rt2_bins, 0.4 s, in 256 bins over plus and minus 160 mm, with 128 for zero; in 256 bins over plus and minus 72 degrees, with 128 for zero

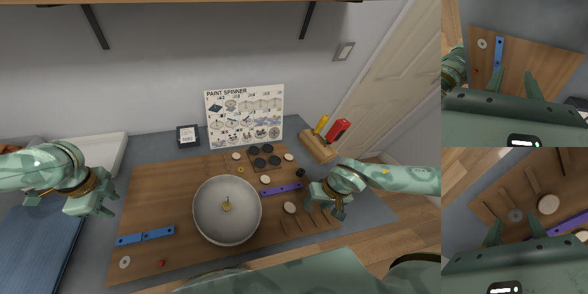R 266 -400 56, -1 0 -100, 34 94 0, 52. L 356 263 169, 0 -1 -100, 100 -1 0, 42. Base. Head -12 47. Camera 128 -16 603, 67 -14 -73, -20 -98 0

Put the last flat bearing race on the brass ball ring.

0 131 128 122 128 128 128 134 128 128 128 128 128 128 157 128 128 128 128 128
